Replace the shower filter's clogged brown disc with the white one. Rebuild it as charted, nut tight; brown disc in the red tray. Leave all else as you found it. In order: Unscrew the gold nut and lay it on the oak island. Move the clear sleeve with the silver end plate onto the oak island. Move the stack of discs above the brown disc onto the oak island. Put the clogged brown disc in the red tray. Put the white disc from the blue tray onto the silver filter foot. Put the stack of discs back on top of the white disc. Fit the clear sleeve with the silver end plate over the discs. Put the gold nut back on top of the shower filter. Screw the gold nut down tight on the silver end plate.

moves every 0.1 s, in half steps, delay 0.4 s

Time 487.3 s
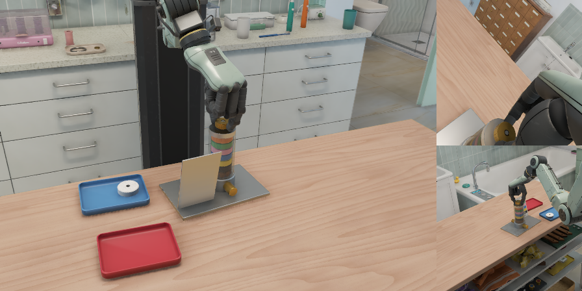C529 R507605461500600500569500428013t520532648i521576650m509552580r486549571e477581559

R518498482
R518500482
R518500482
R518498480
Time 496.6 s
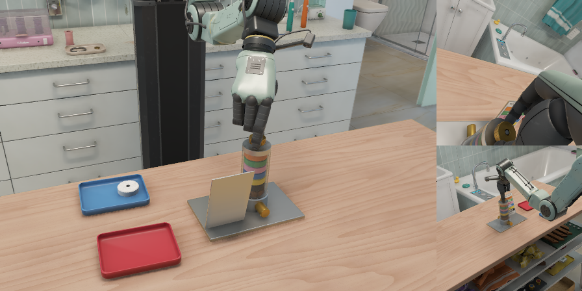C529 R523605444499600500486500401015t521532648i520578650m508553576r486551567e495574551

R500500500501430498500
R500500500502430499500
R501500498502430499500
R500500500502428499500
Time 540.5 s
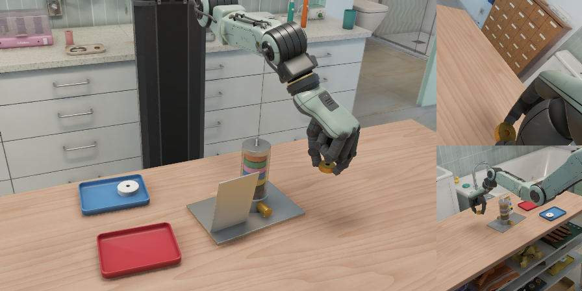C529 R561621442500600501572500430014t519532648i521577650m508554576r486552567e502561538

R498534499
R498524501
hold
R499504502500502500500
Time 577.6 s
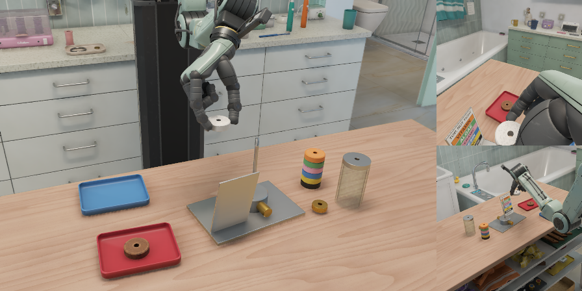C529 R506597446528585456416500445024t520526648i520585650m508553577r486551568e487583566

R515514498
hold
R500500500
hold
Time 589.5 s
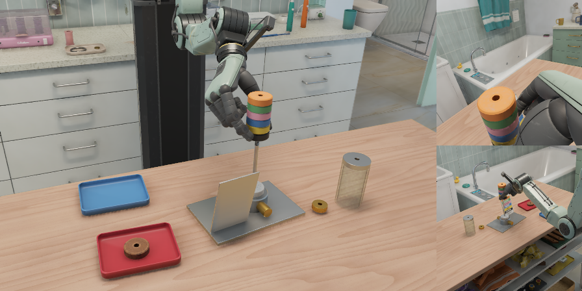C529 R522600445552572454434500425025t520524649i520584650m508554576r486551567e484587574

hold
hold
hold
R499508502
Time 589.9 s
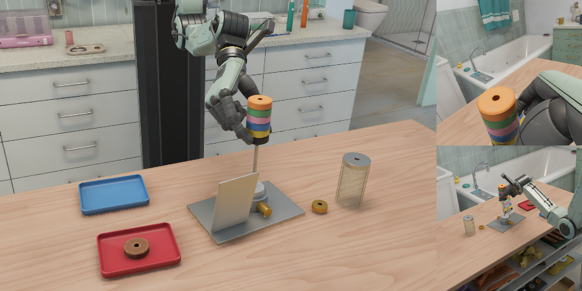C529 R522602445552572454434500425025t520524649i520584650m508554576r486551567e484587575

R499518502
R500526500
R500528500
R499530502
R499530502
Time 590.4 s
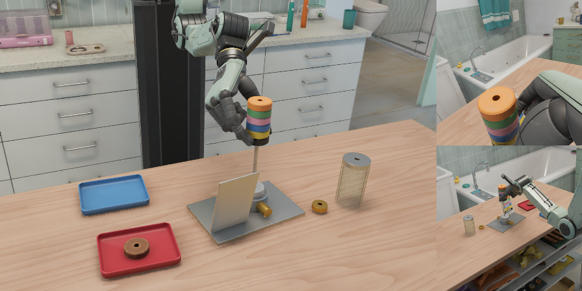C529 R522603445552572454434500425025t520524649i520584650m508554576r486551567e484587575

R500530500
R500530500
R498528499
R499528502
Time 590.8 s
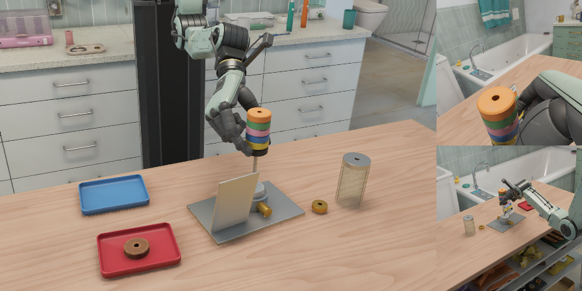C529 R522610445552572455434500425025t520524649i520584650m508554576r486551567e483587576

R499530502
R500530500
R500528500
R500528500
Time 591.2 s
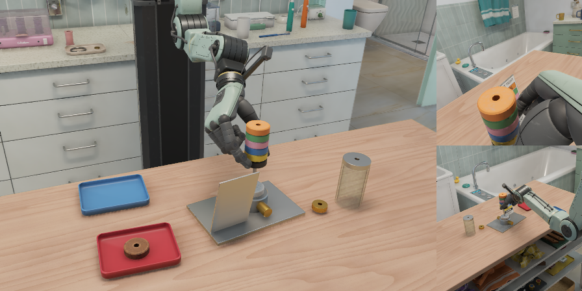C529 R522617445552572455434500425025t520524649i520584650m508554576r486551567e483588577

R499528502
R499526502
R499522502
R500516500
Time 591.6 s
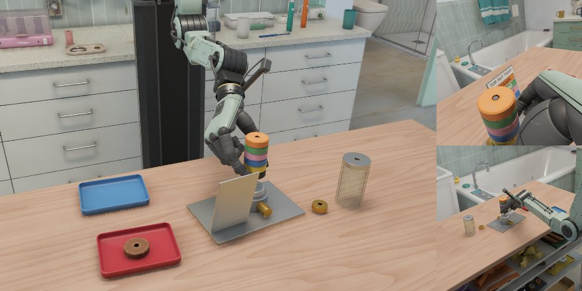C529 R522623445552572454434500425025t520524649i520584650m508554576r486551567e483588578

R498508499
hold
hold
hold
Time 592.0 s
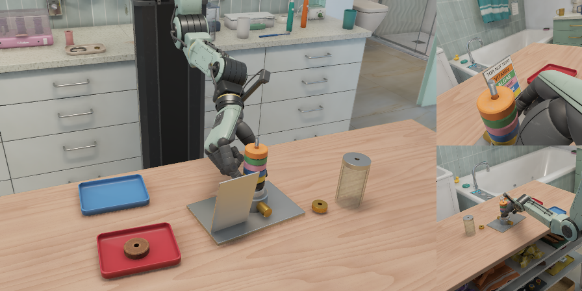C529 R522630445552572454434500425025t520524649i520584650m508554576r486551567e483588578

hold
Rt501514497i501487497
Rt500505499i500495499
R500502500500498500500t500499500i500501500
hold
Rt500499500i500501500
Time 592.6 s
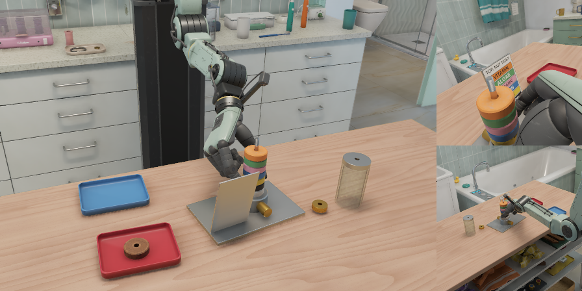C529 R522630445552572454434500425025t521524649i521584650m508554576r486551567e483588578

hold
Rt500497500i500503500
R500500500t499494500i500508500m500499504r500499503
R494494505501502498500t499491500i500512500m500500507r500498507
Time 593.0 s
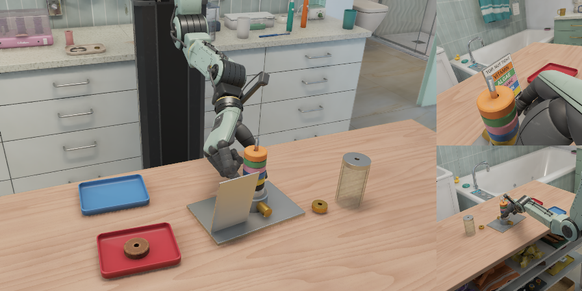C529 R522631445552572455435500424029t521522649i520586650m508554576r486551567e483588578

R488484511t499490500i500512500m500500507r500497508
R480468517t499492500i499509500m500500507r500498508
R477450520499500502500t499496500m500499506
R477426520501500504500m500499505r500500503
R480410519505498506500m500499503r500500502
R493398510508496509500m500500502
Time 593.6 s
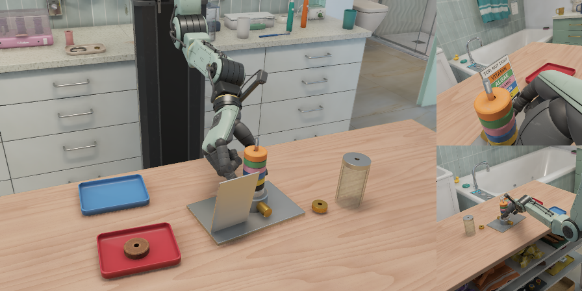C529 R520629446552572454434501425043t520514649i520597650m508554582r486549574e482588579

R514400502511494514500
R552428494512494516500
R586462490514494517500
R607484490513494514500
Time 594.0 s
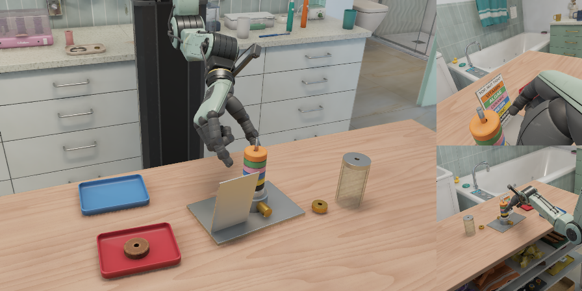C529 R515614451551574455434500425048t519510649i519602650m508552589r486548579e480589583

R611496491511496514500
R607504492511496514500
R606510496511494514500
R603522503511494512500
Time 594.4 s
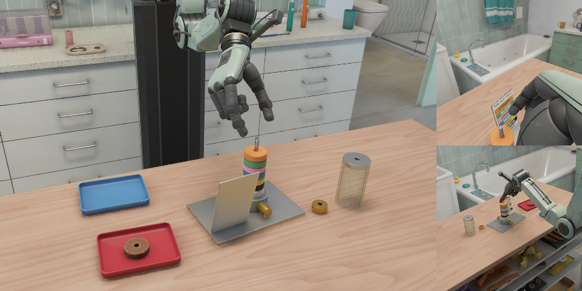C529 R525599451544582464437499422049t519510649i519602650m508553590r486548580e487586572

R600530507509496511500
R595534509509496513500
R586532511509496511500
R566526509506496508500
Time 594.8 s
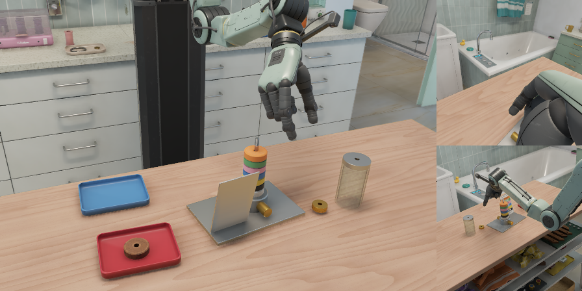C529 R549600450536589473440499420049t519510649i519602650m508553590r486548580e501578561

R542516506503498505500
R518508503
R506500502
hold
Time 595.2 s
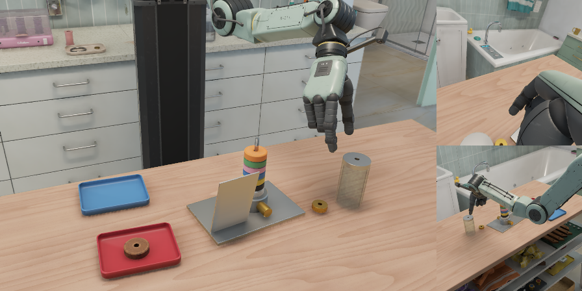C529 R570607452527594481442500418049t519510649i519602650m508553590r486548580e514569556

hold
R506514493502498501500
R512528489
R509538490
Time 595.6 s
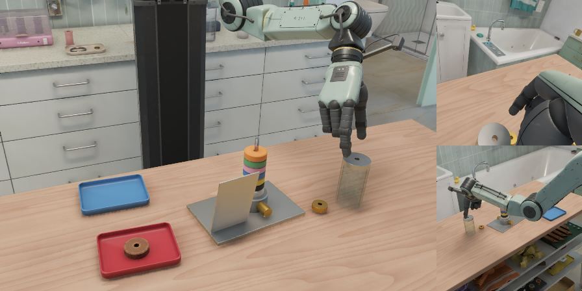C529 R576610453525595482443500418049t519510649i519602650m508553590r486548580e519566555

R506542493
R503538497
R500530500
R499518502
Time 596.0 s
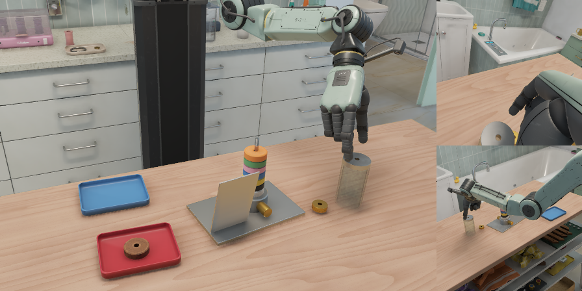C529 R577613452525595483444500417049t519510649i519602650m508553590r486548580e520565553

hold
hold
hold
Rt500504500i500498500
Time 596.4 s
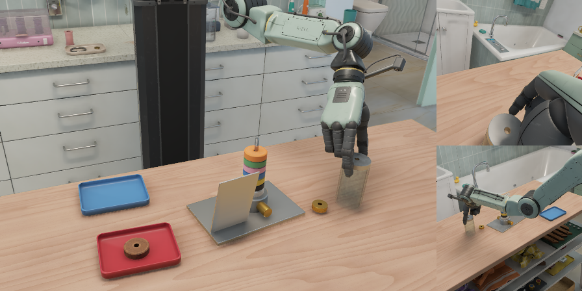C529 R578621451525595483444500417049t519510649i519602650m508553590r486548580e520564553

Rt500505500i500496500
R501500498t500505500
Rt500505500i500496500
Rt500504500i500495500
Rt500504500
Rt500504500i500495500
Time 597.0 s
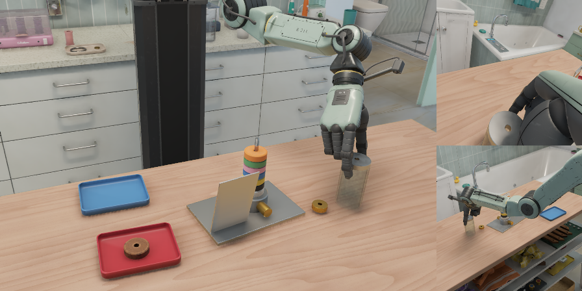C529 R578622451525595483444500417044t519513649i519599650m508553590r486548580e520564553

Rt500504500i500495500
Rt500499500i500499500
Rt501504499i501495499m500500499r500500499
Rt501510499i501490499m500500496r500500497
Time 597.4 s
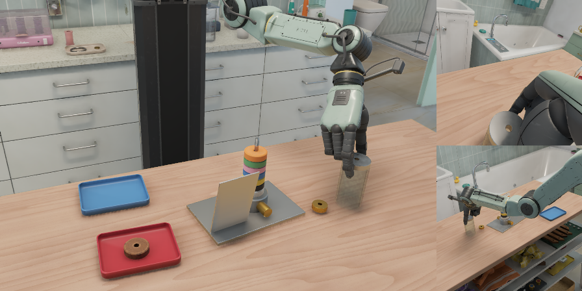C529 R578622451525595483444500417036t519518649i519594650m508553590r486548580e520564552

Rt501514498i501487498r500500496
R498492499m500500496
R498480499t501514498i502487498m500500496r500500496
R500464500i502487498m500500496
R500446500m500500496r500500497
R500428500m500500496r500501497
R500412500
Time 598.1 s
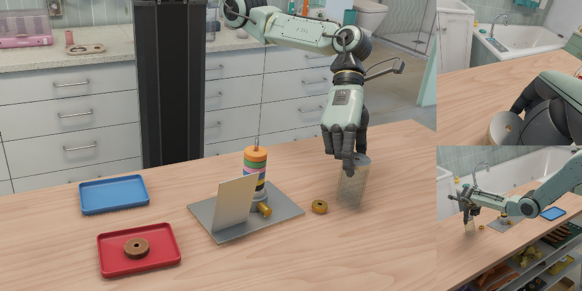C529 R578622450525595483444500417034t519519648i519592650m508553585r486548576e520564553

R500402500m500500497r500501497
R498400501m500501497r500501497
R486402498
R470406495
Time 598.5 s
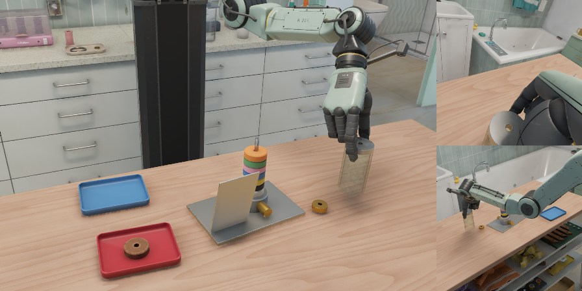C529 R578610450525595483444500417034t519520648i520592650m508553580r486548572e520564552

R448420493r500502499
R426438491
R412462489
R403482488
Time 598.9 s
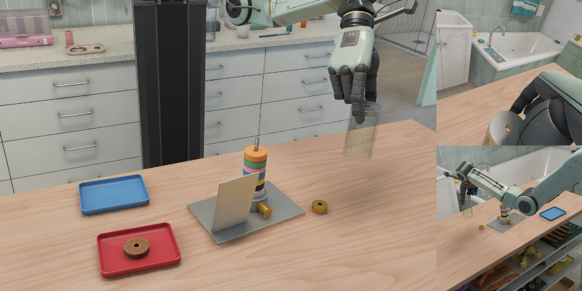C529 R576588450525595483444500417034t519520648i520592650m508554577r486550569e522561550

R399496489
R401500488
R401502488
R399502489
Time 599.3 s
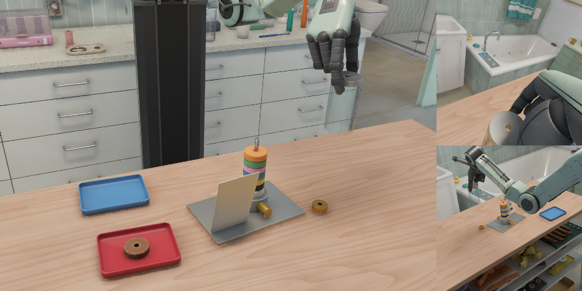C529 R562574449526595483444500417034t519520648i520592650m508554576r486552567e516562547

R409506490
R425512493
R452522494
R482534499
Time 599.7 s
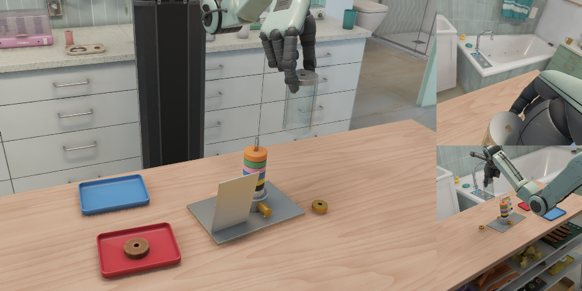C529 R539574446526595483444500417034t519520648i520592650m508554576r486552567e505568547

R498538501
R502534501
R500522500
hold
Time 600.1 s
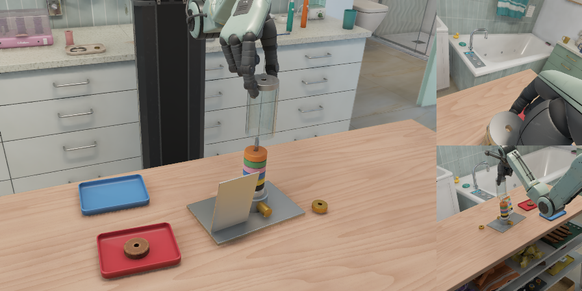C529 R523577444526595483444500417034t519520648i520592650m508554576r486552567e496572548

R500500500
hold
hold
R501504502
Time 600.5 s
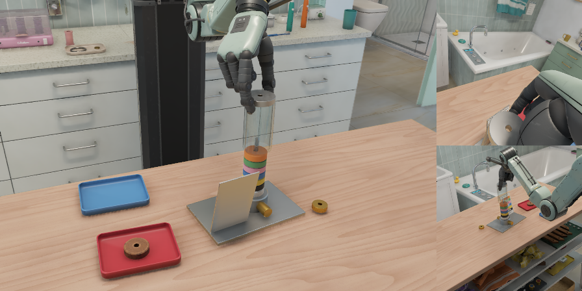C529 R522584444525595483444500417034t519520648i520592650m508554576r486552567e495574551

R501508502
R499510502
R499510502
R499512502
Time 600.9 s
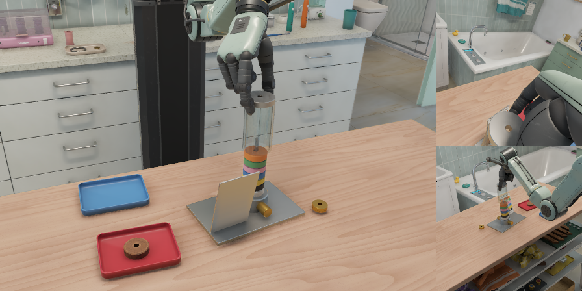C529 R522585444525595483444500417034t519520648i520592650m508554576r486552567e495574551

R500510500
hold
R500500500
hold
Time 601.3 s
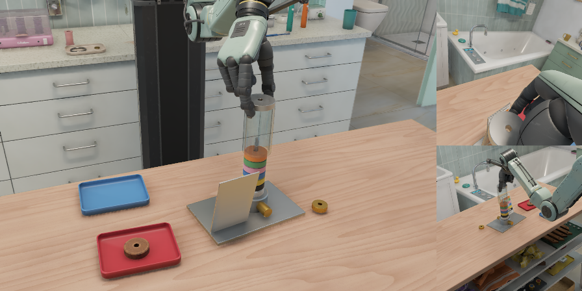C529 R523587444525595483444500417034t519520648i520592650m508554576r486552567e494575552

hold
R500514500
R500532500
R500546500
R500554500
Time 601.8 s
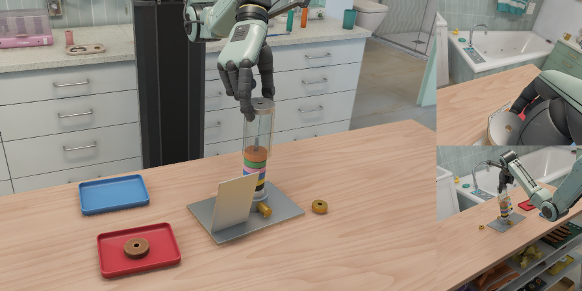C529 R523588444525595483444500417034t519520648i520592650m508554576r486552567e494575553

R499552502
R499540502
R500524500
R500516500
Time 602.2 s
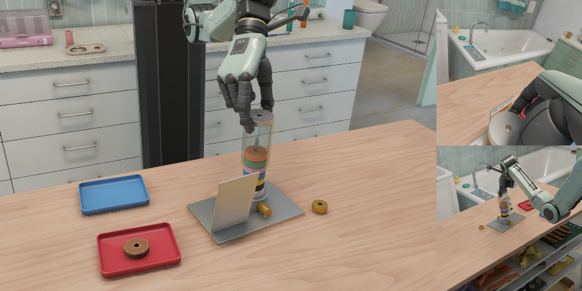C529 R523596444525595483444500417034t519520648i520592650m508554576r486552567e493576555

R500512500
R500510500
R500504500
hold
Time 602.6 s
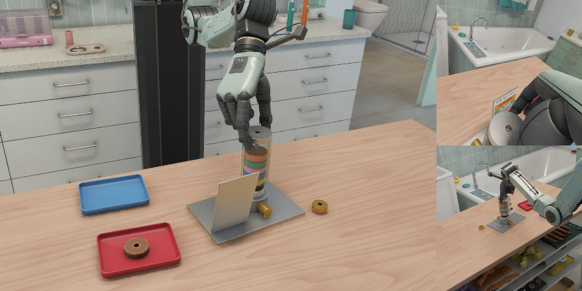C529 R523604444525595483444500417034t519520648i520592650m508554576r486552567e492578558

hold
R500504500
R500510500
R500514500
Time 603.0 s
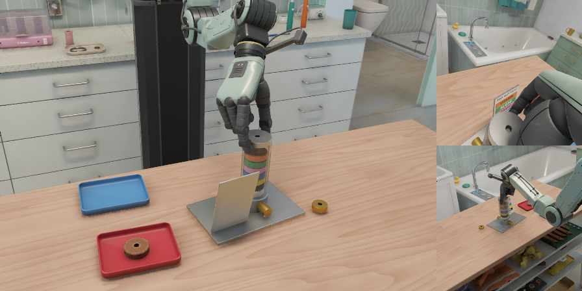C529 R523606444525595483444500417034t519520648i520592650m508554576r486552567e492579558

R500512500
R499512502
R500512500
R500512500
R498512499
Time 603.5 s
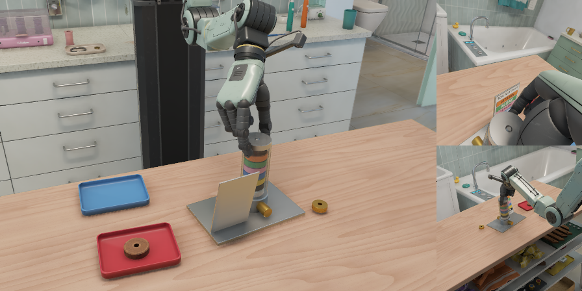C529 R523608444525595483444500417034t519520648i520592650m508554576r486552567e492579559

Rt502513498m500500499
hold
hold
hold
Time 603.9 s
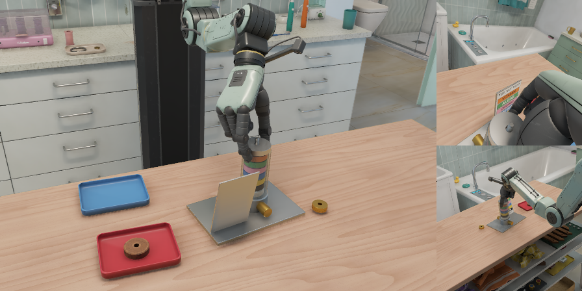C529 R523611444525595483444500417034t519520648i520592650m508554576r486552567e492579559

Rt500507500i500494500
Rt499500500i500500501
Rt500499500i500501500
R500504500
Rt500499500i500501500
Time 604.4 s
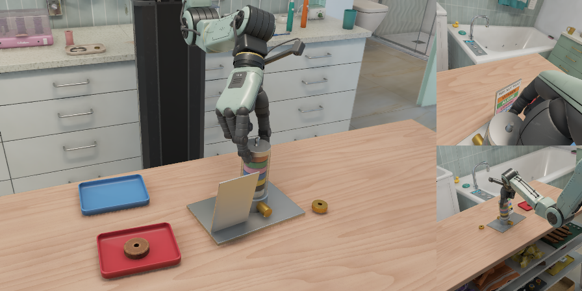C529 R523612444525595483444500417034t520519648i520591650m508554575r486552567e492579559

Ri500501500
Rt500495500i500505500m500500501r500500501
R502498501t500493500i500508500m500499506r500498505
R502482501t500495500m500498509r500497508
R500464500m500498509r500497508
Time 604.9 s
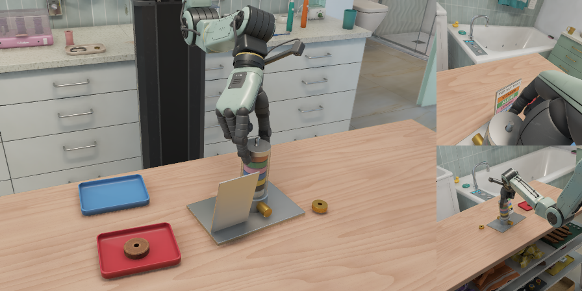C529 R523612444525595483444500417037t520517648i520593650m508554575r486552567e492579559

R500448500i500501500m500500507r500499506
R504438499m500501505r500500504
R524442497501492502500r500500503
R545458495500480506500m500500502
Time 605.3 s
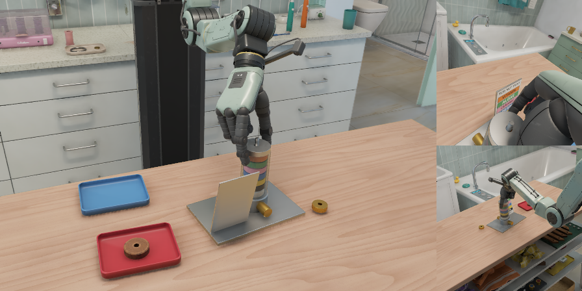C529 R523611444525595483444500417046t520511649i520600650m508552581r486550572e492579559

R567476493500472508500
R581494493501468511500
R584502491501466511500
R578508492502464509500
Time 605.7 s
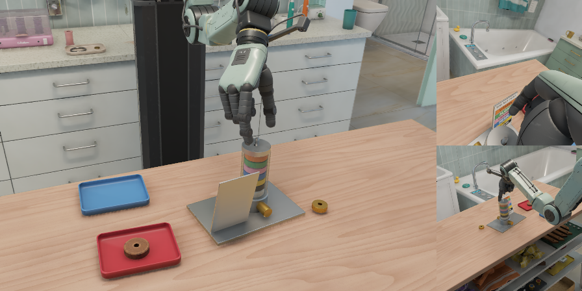C529 R525598444525595484446500416047t520511648i520601650m508553588r486549579e494577556

R567516493502464509500
R558526494499464510500
R545540495499464510500
R535552496500466508500
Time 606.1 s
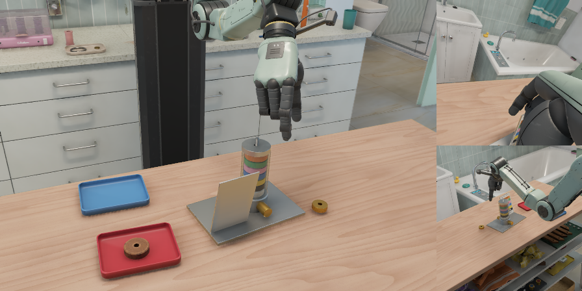C529 R541596443521597490467497406047t520511648i520601650m508552589r486548580e500572551

R522564496500466508500
R513574498500464508500
R505580497500464508500
R501584498501466511500
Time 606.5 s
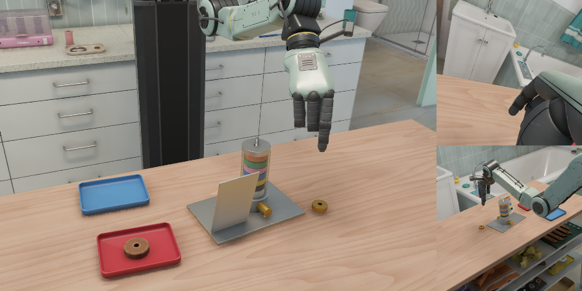C529 R554602441514599495495496400047t520511649i520601650m508552589r486548580e504569548

R498584499500468508500
R500576500500470508500
R500560500500476506500
R498538499499484504500
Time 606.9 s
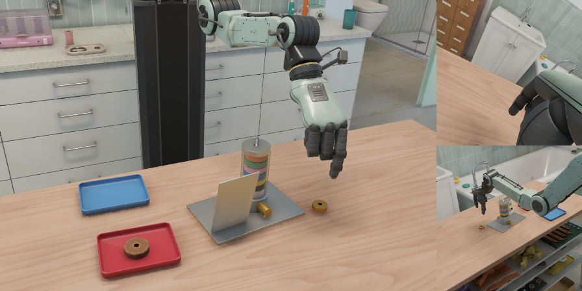C529 R558617441507600499522497403047t520511649i520601650m508552589r486548580e504568546

R496520501
R498506501
hold
hold
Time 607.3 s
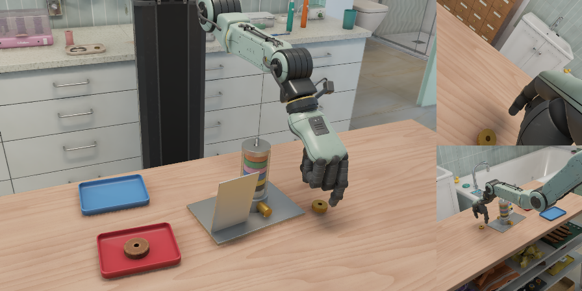C529 R558633441500600501544500410047t520511649i520601650m508552589r486548580e504565543

R507510504t500503500i500499500
R512520508t500506500i500495500
R510526507t500509500i500492500
R509528505t500511500i500490500
